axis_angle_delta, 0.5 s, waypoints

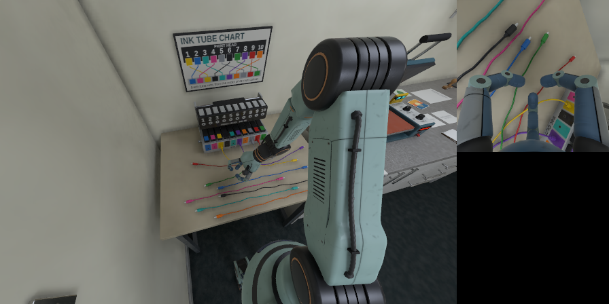R 411 68 921, 15 60 -78, 94 16 31, 29, tips 0 -22 133, 19 11 132, -19 11 132. Base. Head -14 52. Camera 43 191 1556, 60 -15 -78, -25 -97 0

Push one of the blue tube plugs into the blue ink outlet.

position: -2.7 4.4 -2.4; rotation: -0.03 0.03 1.00 14.3; thumb: 0.0 -0.1 0.0; index: 0.0 0.0 0.0; middle: 0.0 0.0 0.0
